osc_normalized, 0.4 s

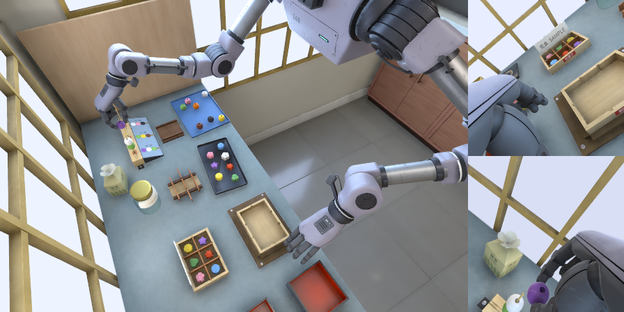R 670 -220 989, -3 13 -99, 98 18 -1, 12, tips 14 26 124, 22 63 126, 5 44 63, -12 42 56, -28 40 51. L 307 399 907, 0 0 -100, -100 0 0, 96, tips 15 12 123, 26 -105 124, 5 -106 125, -16 -106 122, -40 -102 103. Base. Camera 598 536 1654, -26 -53 -81, -88 47 -2

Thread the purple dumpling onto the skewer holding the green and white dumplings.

[0.011, -0.001, -0.005, 0.000, 0.000, 0.000, 1.00, 0.000, 0.000, 0.000, 0.000, 0.000, 0.000, 0.000, 0.000, 0.000, 0.000, 0.000, 0.000, 0.000, 0.000, 0.000, 0.000, 0.000, 0.000, 0.000, 0.000, 0.000, -1.00, 0.000, 0.000, 0.000, 0.000, 0.000, 0.000, 0.000, 0.000, 0.000, 0.000, 0.000, 0.000, 0.000, 0.000, 0.000, 0.000, 0.000, 0.000]
